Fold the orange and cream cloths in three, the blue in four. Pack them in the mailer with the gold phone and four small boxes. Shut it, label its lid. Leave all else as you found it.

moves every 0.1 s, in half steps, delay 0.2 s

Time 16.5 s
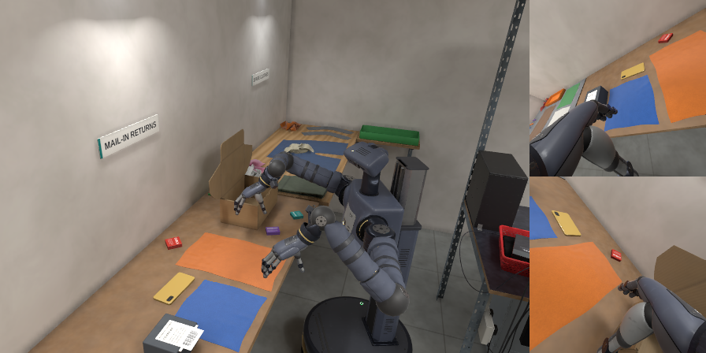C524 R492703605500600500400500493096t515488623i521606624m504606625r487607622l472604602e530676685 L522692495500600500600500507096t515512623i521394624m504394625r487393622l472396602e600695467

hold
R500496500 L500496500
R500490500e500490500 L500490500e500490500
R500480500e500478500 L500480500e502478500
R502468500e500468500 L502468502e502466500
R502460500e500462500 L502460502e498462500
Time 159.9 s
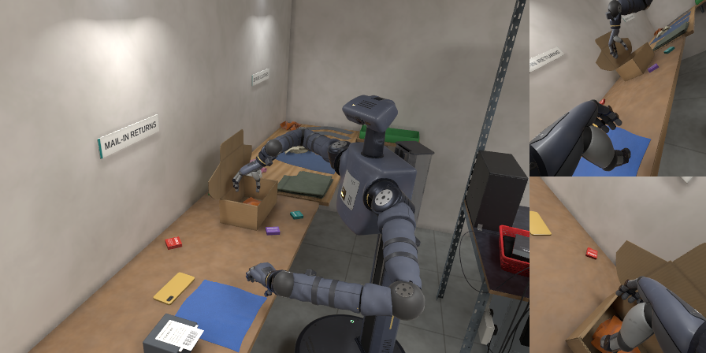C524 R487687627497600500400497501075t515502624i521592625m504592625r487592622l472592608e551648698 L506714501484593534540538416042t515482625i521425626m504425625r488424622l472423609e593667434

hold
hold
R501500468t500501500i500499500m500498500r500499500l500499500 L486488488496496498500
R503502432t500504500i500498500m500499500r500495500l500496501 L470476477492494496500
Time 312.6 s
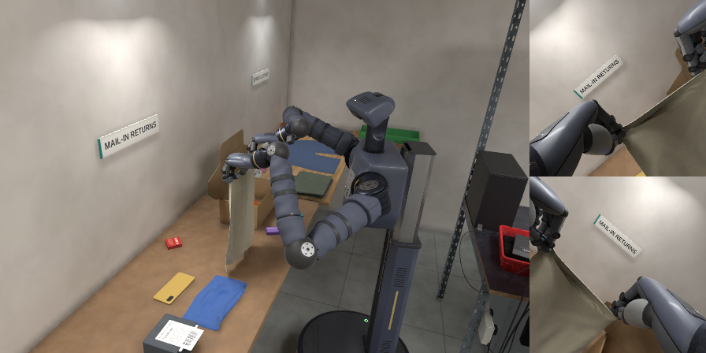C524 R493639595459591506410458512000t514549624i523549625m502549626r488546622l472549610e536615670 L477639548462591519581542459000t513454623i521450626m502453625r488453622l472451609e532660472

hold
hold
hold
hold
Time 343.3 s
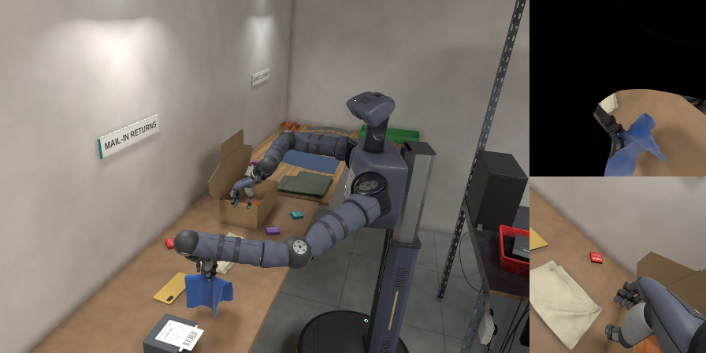C524 R482693602498600501403498525040t515519624i521575625m504574625r488575621l473576610e532645673 L463701495500600502470502405000t515463625i522449626m503448626r487453622l472451609e529663477

hold
L510500494
L520500486
L526502481
L524502482
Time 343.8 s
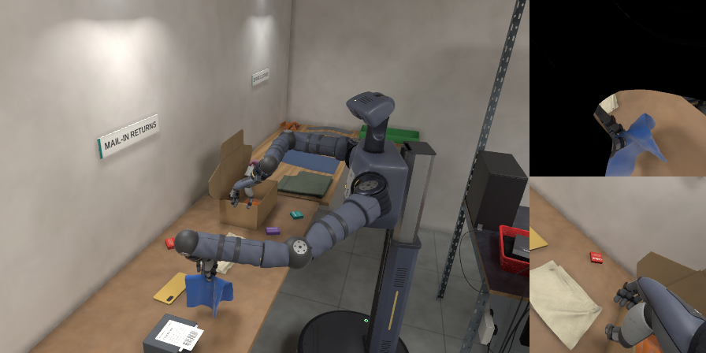C524 R482694602498600501403498525040t515519624i521575625m504574625r488575621l473576610e532645673 L465701495500600502470502405000t515463625i522449626m503448626r487453622l472451609e531664475

L524502482
L524500484e523500474
L524502484
L524500484
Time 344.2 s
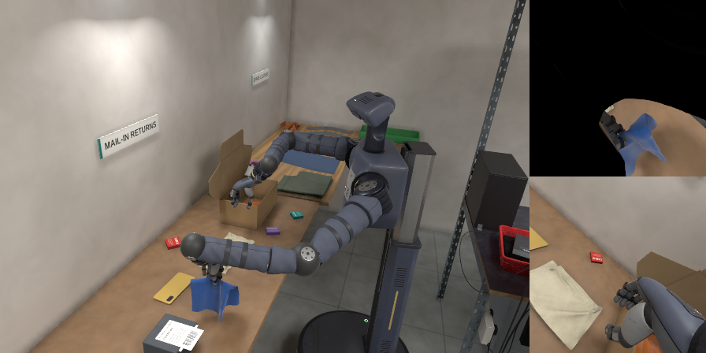C524 R482693602498600501403498524040t515519624i521575625m504574625r488575621l473576610e532645673 L470702491500600502470502405000t515463625i522449626m503448626r487453622l472451609e536665470

L524500484
L522502486
L516512498
L510520512
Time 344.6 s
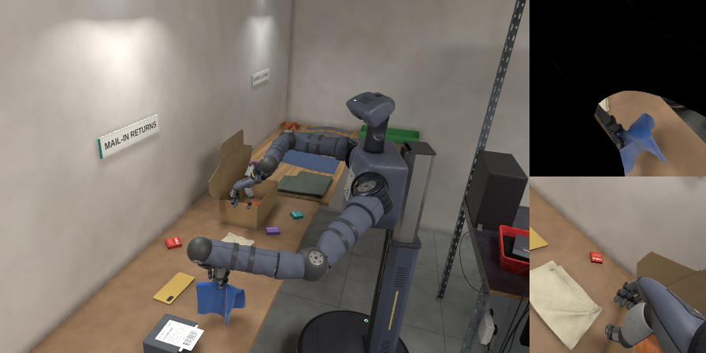C524 R482693602498600501403498525040t515519624i521575625m504574625r488575621l473576610e532645673 L474702487500600502470502405000t515463625i522449626m503448626r487453622l472451609e539666466

L508522518
L508522518
L508522518
L508520518
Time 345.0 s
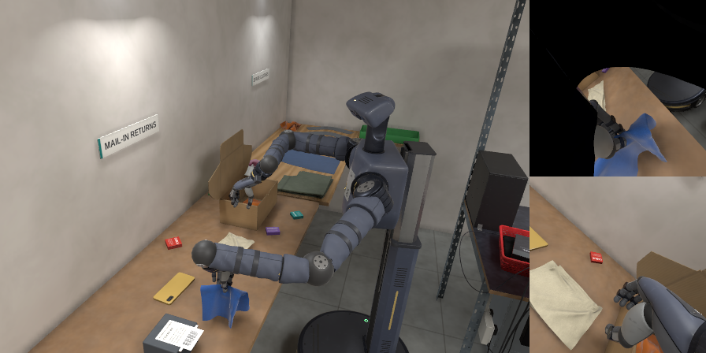C524 R482693602498600501403498525040t515519624i521575625m504574625r488575621l473576610e532645673 L477706489500600502470502405000t515463625i522449626m503448626r487453622l472451609e543669464

L508516520
L508510524
L511508526
L511508528
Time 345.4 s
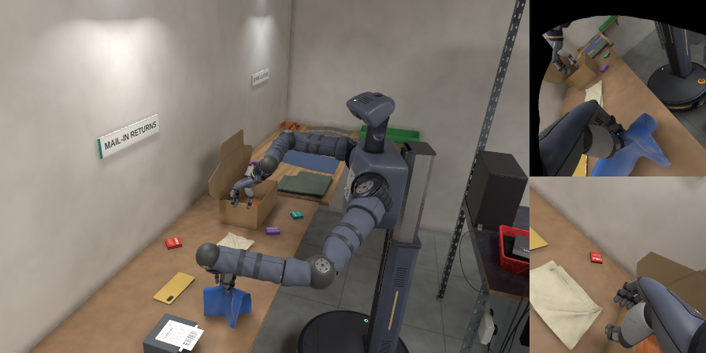C524 R482693602498600501403498525040t515519624i521575625m504574625r488575621l473576610e532645673 L479710493500600502470502405000t515463625i522449626m503448626r487453622l472451609e545671464

L511508526
L509508526
L509506526
L509506528
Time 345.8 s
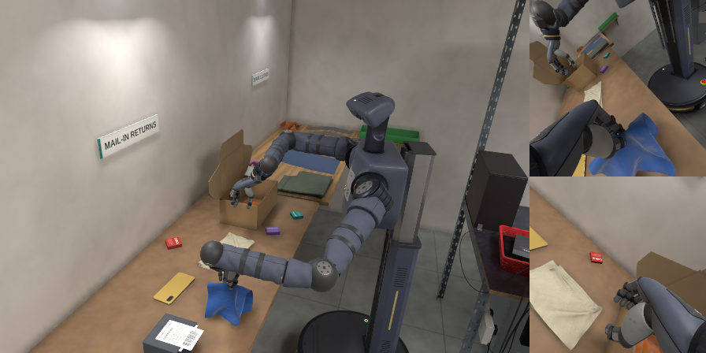C524 R482693602498600501403498525040t515519624i521575625m504574625r488575621l473576610e532645673 L481712499500600502470502405000t515463625i522449626m503448626r487453622l472451609e546673463

L509508526
L511508526
L511508526
L509508526
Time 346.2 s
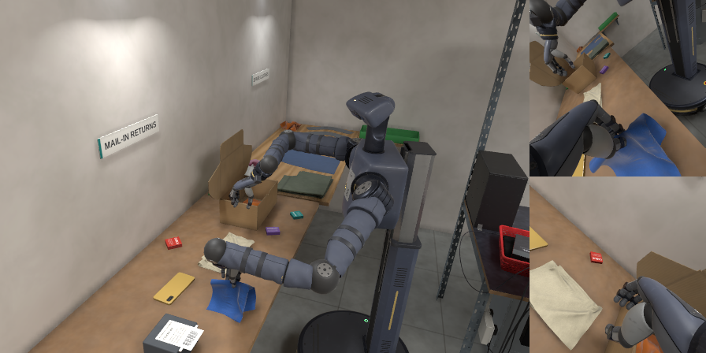C524 R482693602498600501403498525040t515519624i521575625m504574625r488575621l473576610e532645673 L483713504500600502470502405000t515463625i522449626m503448626r487453622l472451609e547674464

L509508526
L509508526e502500500
L509510526
L511508526
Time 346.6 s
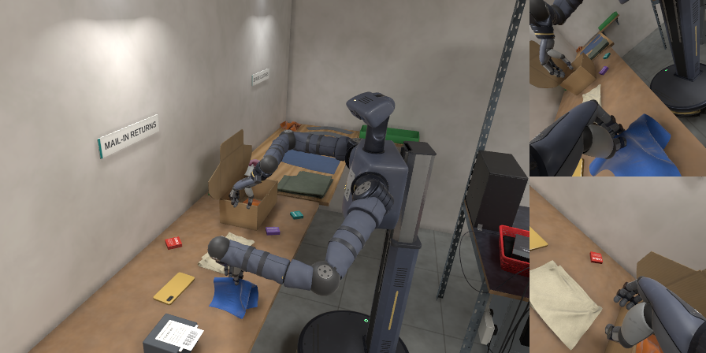C524 R482693602498600501403498525040t515519624i521575625m504574625r488575621l473576610e532644673 L485716510500600502470502405000t515463625i522449626m503448626r487453622l472451609e548675464

L511510528
L509508526
L509508526
L511510526
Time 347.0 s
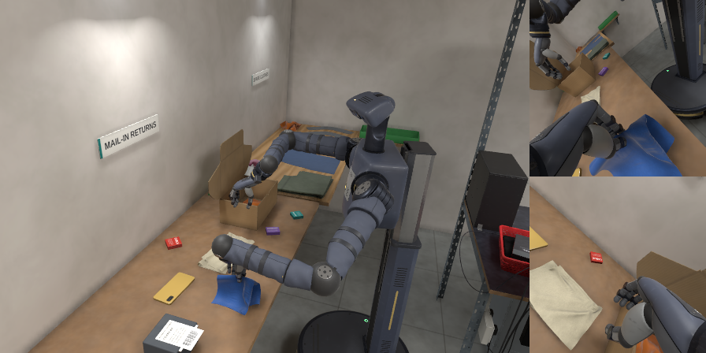C524 R482693602498600501403498525040t515519624i521575625m504574625r488575621l473576610e532644673 L487717515500600502470502405000t515463625i522449626m503448626r487453622l472451609e548676464

L511512526
L509514526
L508514524
L508514524
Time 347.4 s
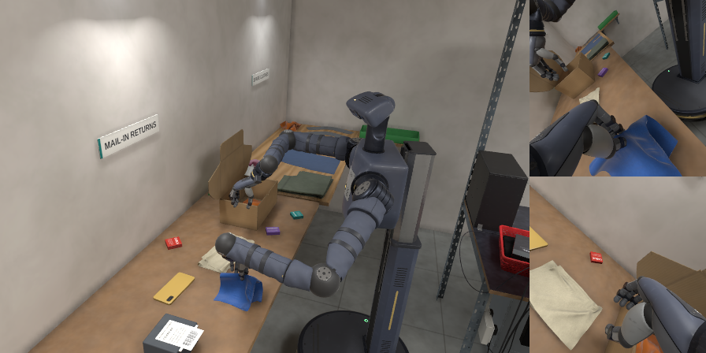C524 R482693602498600501403498525040t515519624i521575625m504574625r488575621l473576610e532644673 L489720521500600502470502405000t515463625i522449626m503448626r487453622l472451609e548678465

L508514524
L509514526
L509514526
L508516524
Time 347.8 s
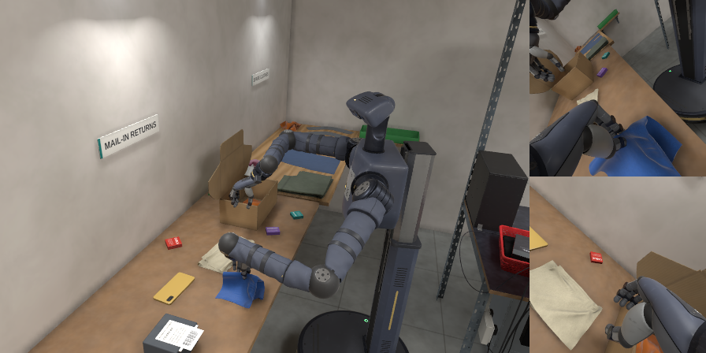C524 R482693602498600501403498525040t515519624i521575625m504574625r488575621l473576610e532644673 L491723527500600502470502405000t515463625i522449626m503448626r487453622l472451609e548681467

L508518520
L508518520
L508518520
L506518518
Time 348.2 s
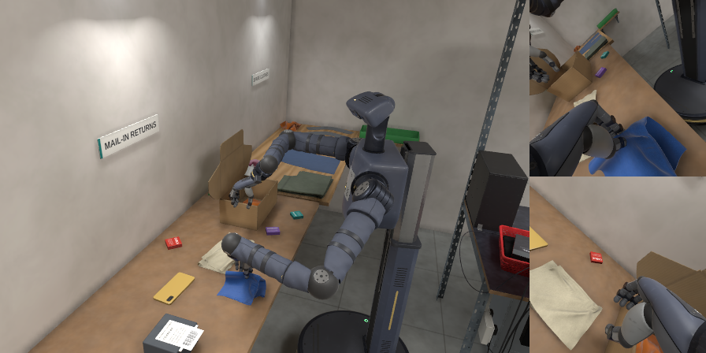C524 R482693602498600501403498525040t515519624i521575625m504574625r488575621l473576610e532644673 L492726531500600502470502405000t515463625i522449626m503448626r487453622l472451609e548683468

L504512510
hold
L500500500
hold
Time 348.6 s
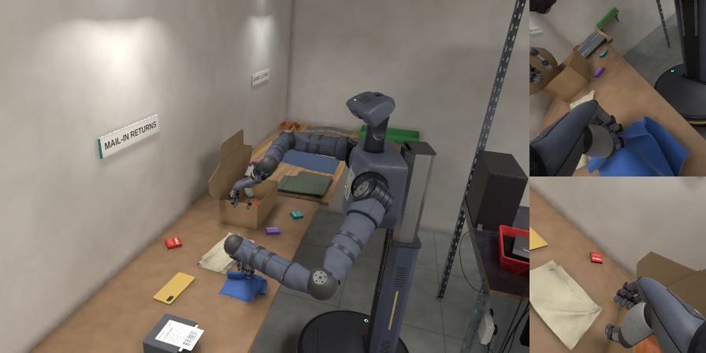C524 R482693602498600501403498525040t515519624i521575625m504574625r488575621l473576610e532644673 L494730535500600502470502405000t515463625i522449626m503448626r487453622l472451609e548685470

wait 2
L500504500t504471487i498516493m502507496r500497501l500498501
L500506500t502489495i499501499m501495499r500493500l498490502
L500506500t500511499i500483500m501487500r498474502l499479501
Lt500519500i501479499m500483500r499472501l499477500
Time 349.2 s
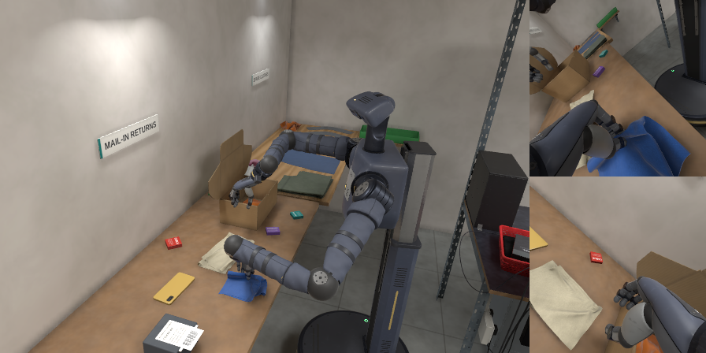C524 R482693602498600501403498525040t515519624i521575625m504574625r488575621l473576610e532644673 L493731535500600502470502405000t514462625i520448626m504447626r487451622l472448610e548685470

Lt500523500i501478498m500486499r501481500l501486499
Lt500513500i500488499m500488499r502493498l501493499
Lt500504500i500496500m500493500l502495499
Lm500496501
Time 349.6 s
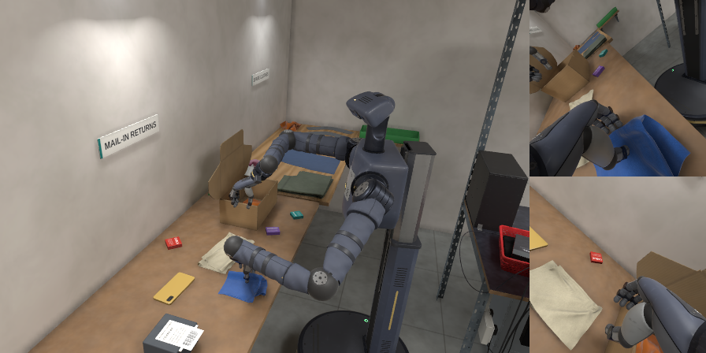C524 R482693602498600501403498525040t515519624i521575625m504574625r488575621l473576610e532644673 L493731535500600502470502405040t515482624i521425625m504429625r487426622l471427610e548685470

hold
Lt500499500
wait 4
L500488500t500501500i500499500m500499500r500498500l500499500
L502474498t500503500i500497500m500497500r500497500l500497500
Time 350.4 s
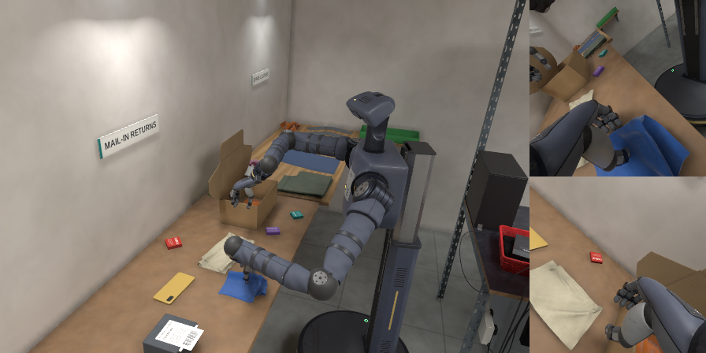C524 R482693602498600501403498525040t515519624i521575625m504574625r488575621l473576610e532644673 L493731535500600502470502405041t515481624i521425625m504425626r488425622l473423609e548685470

L504468498r500497500
L504470498t500504500i500496500m500497500r500496500l500496500
L502472498m500498500
L504472498t500503500i500497500m500497499r500497500l500497500
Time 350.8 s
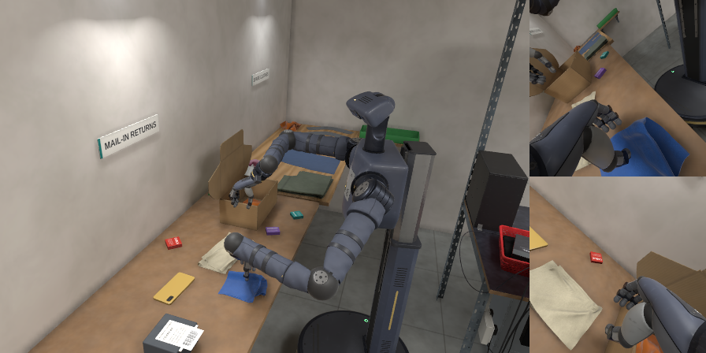C524 R482693602498600501403498525040t515519624i521575625m504574625r488575621l473576610e532644673 L494726535500600502470502405046t515483624i521423625m504422626r488422621l473420609e548683468

L512482496
L520492494t500502500i500498500m500498500r500498500l500498500
L526496491
L526496489t501502500i500498500m500498500r500498500l500498500
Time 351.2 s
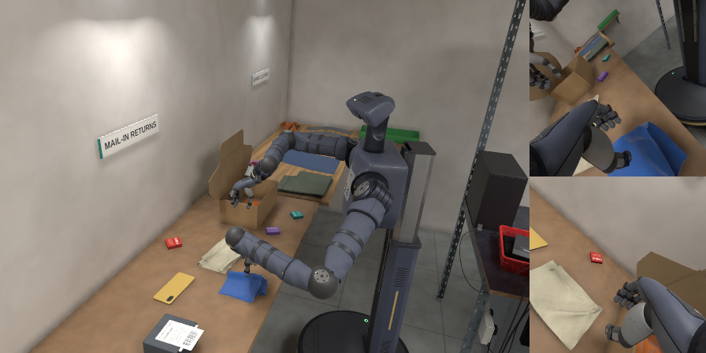C524 R482693602498600501403498525040t515519624i521575625m504574625r488575621l473576610e532644673 L495721534500600502470502405052t515486624i521420625m504420625r488419621l472417609e548682467

L524496490m500499500l500499500
L522498490
L514500494t500501500
hold
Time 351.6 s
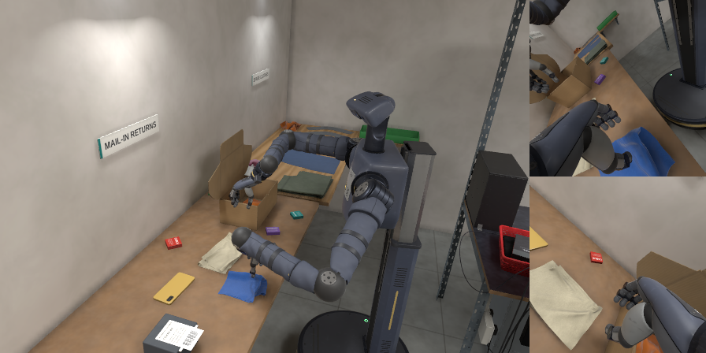C524 R482693602498600501403498524040t515519624i521575625m504574625r488575621l473576610e532644673 L501721532500600502470502405055t515488624i521418625m504418625r488417621l472415609e554680462

hold
hold
hold
hold
hold
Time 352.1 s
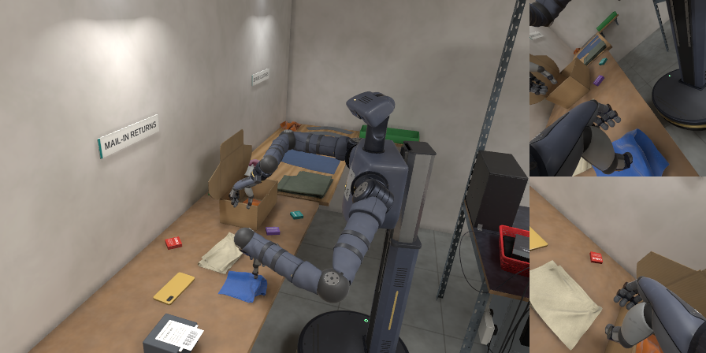C524 R482693602498600501403498525040t515519624i521575625m504574625r488575621l473576610e532644673 L502721531500600502470502405056t515489624i521418625m504418625r488417621l472415609e554680462

L500500498
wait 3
L502510500496500500500t500497500i500501500m500501500r500502500l500502500
L504520500492500502500t500491500i500504500m500502500r500504500l500504500
L506524502490500504500t500497500i500502500m500501500e500498498
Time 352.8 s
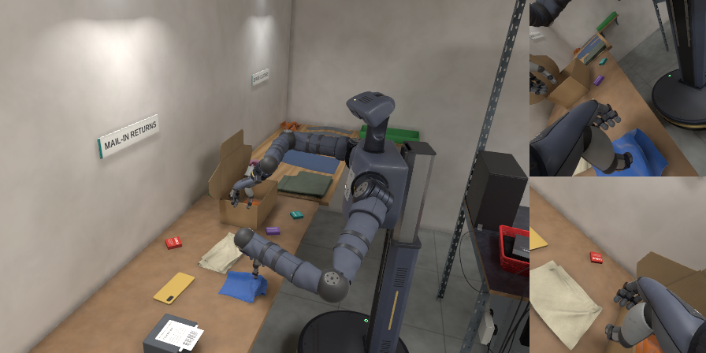C524 R482693602498600501403498525040t515519624i521575625m504574625r488575621l473576610e532644673 L502721531500600502470502405056t515489624i521418625m504418625r488417621l472415609e554680462

L506524502488500504500t500489499i500506500m500504500r500504500l500504500
L506522500488500502500t500499500i500503500
L504522500490498502500t500495500i500503500m500502500
L502522500t501488498i500508499m500504499
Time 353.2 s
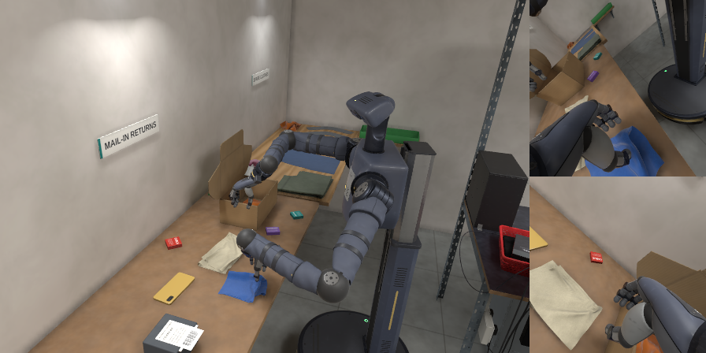C524 R482693602498600501403498525040t515519624i521575625m504574625r488575621l473576610e532645673 L503726530498600493470493405045t515481624i521422625m504421625r488422621l472420609e554680462

L502520500t500503500i500501500m500502500
L500518500i500499500m500501500
L500514500
L500508500
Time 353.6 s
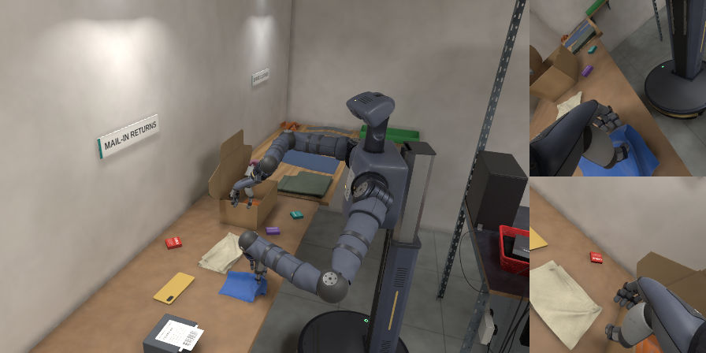C524 R482693602498600501403498525040t515519624i521575625m504574625r488575621l473576610e532645673 L504730530497599490471490405033t516473623i521428625m504424625r488423622l472421609e554681463

hold
hold
hold
L498502494t500495500i500504500m500505500r500505500l500505500
L498504488
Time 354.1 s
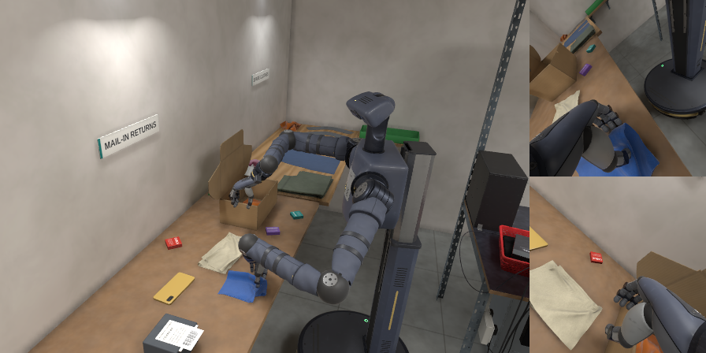C524 R482693602498600501403498525040t515519624i521575625m504574625r488575621l473576610e532645673 L504732530497599490471490405044t515482624i521424625m504424625r488423622l472421609e554682463

L498502490i500504500r500505500l500505500
Lt500496500i500504500m500505500r500505500l500505500
Li500504500m500505500r500505500l500505500
Lt500497500i500504500r500505500l500505500
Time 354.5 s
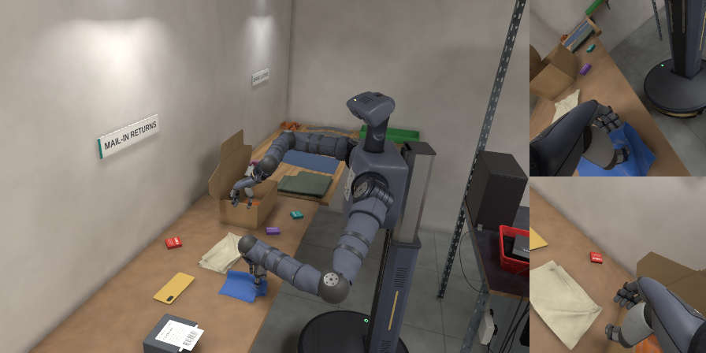C524 R482693602498600501403498525040t515519624i521575625m504574625r488575621l473576610e532645673 L503732529497599490471490405034t515478624i521428625m504429625r488428622l472427609e555681462

L500502500t500497500i500504500m500505500r500505500l500505500
R500500500 Lt500496500i500504500m500505500r500505500l500505500
Lt500496500i500504500m500505500r500505500l500505500
Lt500496500i500504500m500505500r500505500l501506500
